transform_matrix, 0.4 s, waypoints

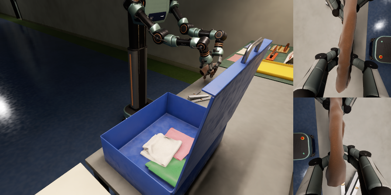R 663 -58 948, 14 39 -91, 99 -2 14, 0, tips 0 -9 143, 12 2 144, -12 2 144. L 663 48 950, 14 -39 -91, -99 -2 -14, 0, tips 0 12 143, 12 0 145, -12 1 144. Base. Camera 1109 -1222 1458, -56 63 -54, 74 67 0
right matrix: -0.034 0.990 0.135 0.663 0.922 -0.021 0.386 -0.058 0.385 0.138 -0.912 0.948; gripper: 0.000; thumb: 0.000 -0.009 0.143; index: 0.012 0.002 0.144; middle: -0.012 0.002 0.144
left matrix: -0.038 -0.990 0.139 0.663 -0.921 -0.020 -0.390 0.048 0.389 -0.142 -0.910 0.950; gripper: 0.000; thumb: 0.000 0.012 0.143; index: 0.012 0.000 0.145; middle: -0.012 0.001 0.144
base: 0.000 0.000 0.000

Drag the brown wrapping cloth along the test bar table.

right matrix: -0.037 0.989 0.144 0.656 0.923 -0.021 0.384 -0.058 0.383 0.147 -0.912 0.923; thumb: 0.000 0.010 0.133; index: 0.012 -0.012 0.136; middle: -0.012 -0.013 0.137
left matrix: -0.040 -0.989 0.143 0.656 -0.919 -0.020 -0.394 0.048 0.392 -0.148 -0.908 0.925; thumb: 0.000 -0.006 0.133; index: 0.012 0.017 0.136; middle: -0.012 0.016 0.136
